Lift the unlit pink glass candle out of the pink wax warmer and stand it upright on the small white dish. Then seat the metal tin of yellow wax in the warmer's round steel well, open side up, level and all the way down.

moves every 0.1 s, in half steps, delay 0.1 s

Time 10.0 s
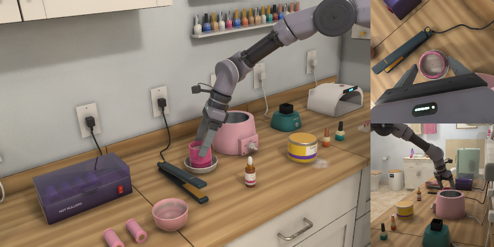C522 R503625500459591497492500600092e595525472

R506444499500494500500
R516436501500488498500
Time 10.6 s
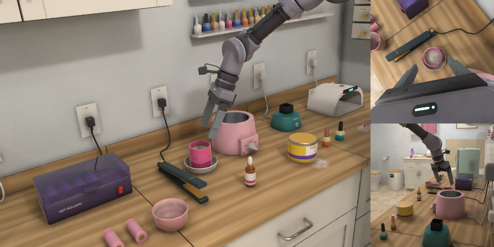C522 R512610500461592493480499598092e598504474

R603498502501474494500
R603502502501474492500
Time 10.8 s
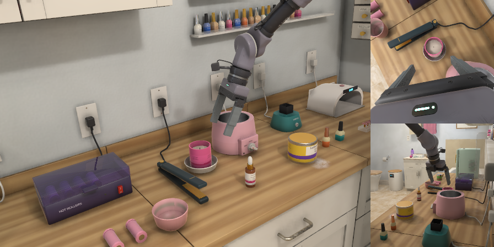C522 R523608500463592491472498596110e602495476

R605502502501474492500
R605502504501474492500
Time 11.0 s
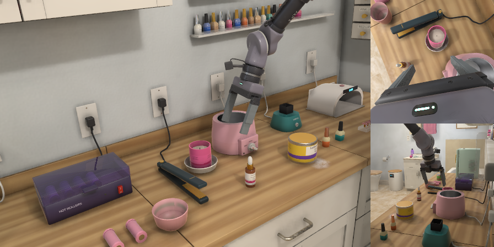C522 R535608500465593488462498593110e606489478

R605502504501474492500
R605502502501476492500
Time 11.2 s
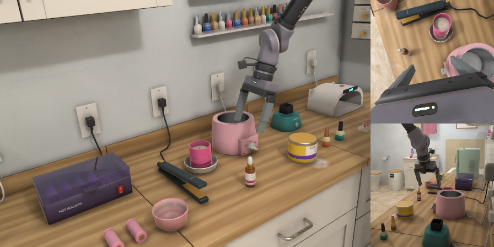C522 R546608501468594486454498589110e610485480

R605502502501476492500
R603502502501474494500
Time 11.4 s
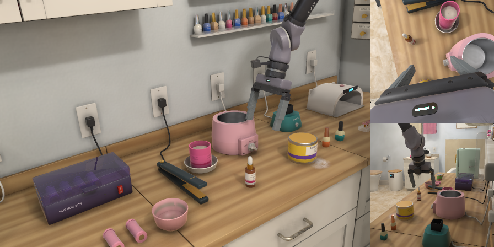C522 R557609501472594484446498584110e615481482

R601506503501476494500
R595510502501480492500
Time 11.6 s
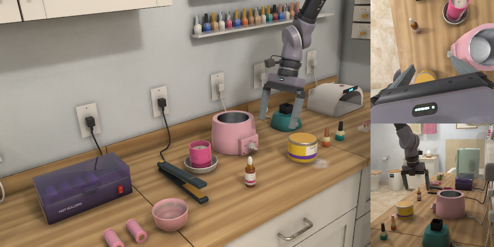C522 R569609501475595482438498578110e619477484

R579514503503482494500
R560518502501486496500
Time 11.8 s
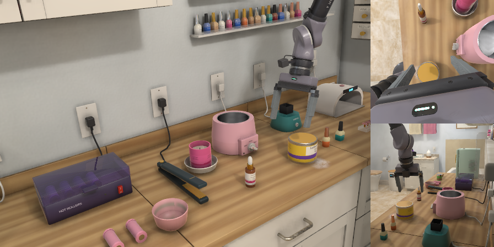C522 R579609502478596481432499573110e623475486

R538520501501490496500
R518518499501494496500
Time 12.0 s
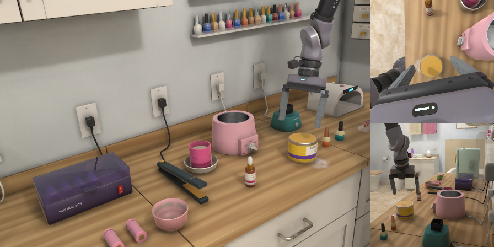C522 R586611502479596480428499570110e625475488

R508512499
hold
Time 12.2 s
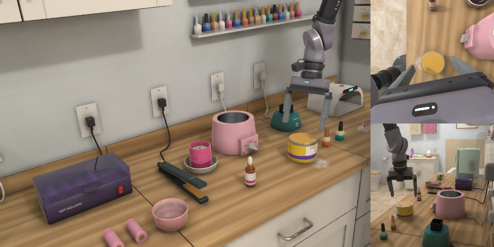C522 R588613502481596480426500568110e625476489

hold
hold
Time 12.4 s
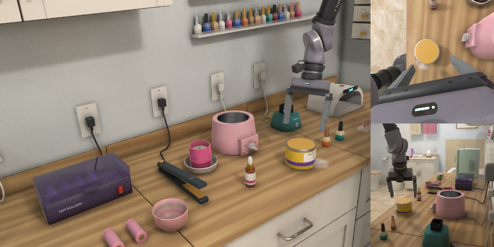C522 R589614502482596480426500568110e625477489

R498518498
R498538498
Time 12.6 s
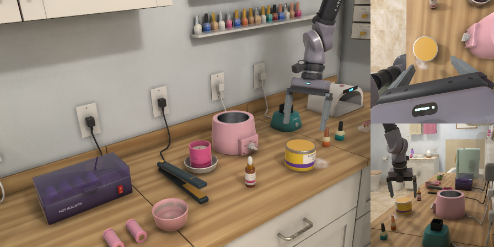C522 R589614502482596480426500568110e625477489

R500548498
R500548498
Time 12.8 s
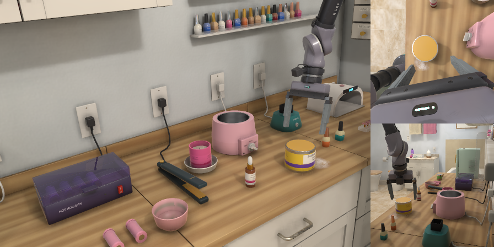C522 R588618502482596480426500568110e623480491

R500536498
R500524502
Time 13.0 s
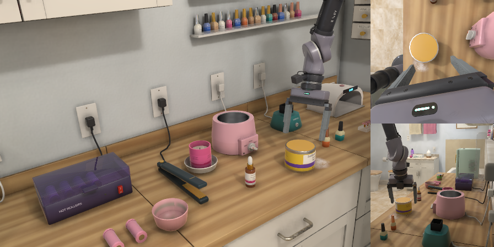C522 R589623501482596479426501568110e622484492

hold
R500502500
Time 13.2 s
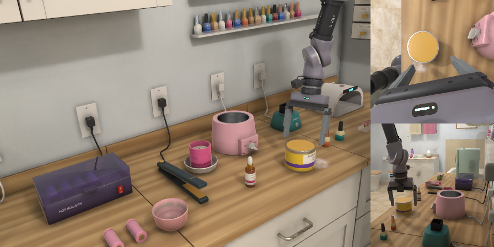C522 R588626501482596480426500568110e621487493

hold
hold
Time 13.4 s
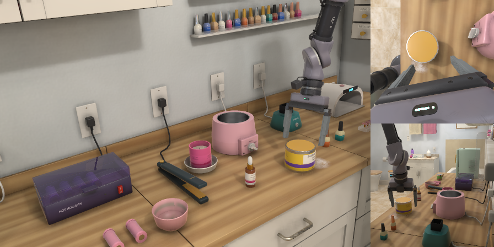C522 R588626502482596480426500568110e621487493

R500482500
R500462498
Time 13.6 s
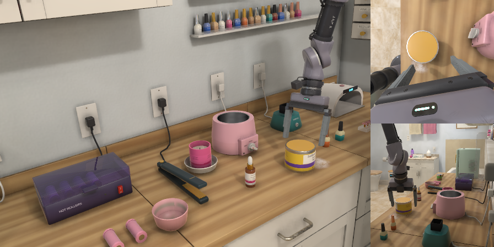C522 R588626501482596480426500568110e621487493

R497444491500494500500
R493436483500488500500
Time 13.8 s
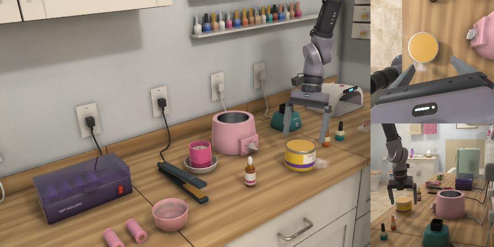C522 R588622501482596480426500568110e622483492

R483448467498486502500
R478468454498486502500
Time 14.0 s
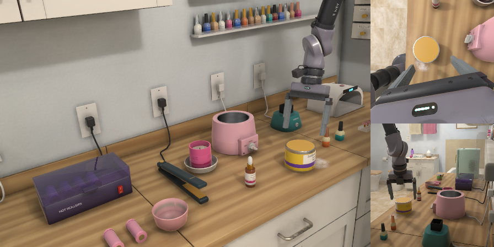C522 R588615500482596480424500565110e623477489

R476488451498486500500
R479502458498488500500
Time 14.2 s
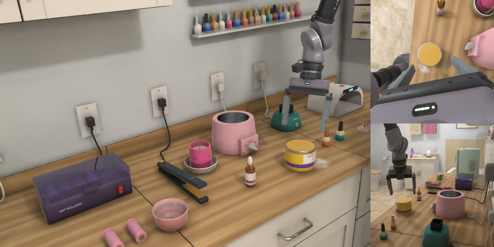C522 R585611495483596478420499560110e622474485

R488512474
R496516489498496502500
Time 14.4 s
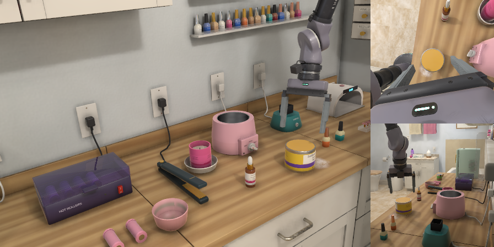C522 R583612490484596477418500557110e620474482

hold
hold
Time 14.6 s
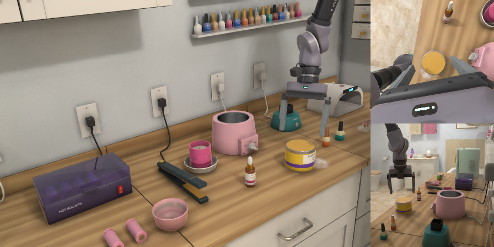C522 R582613488484596476417500555110e619476482

hold
R500518500
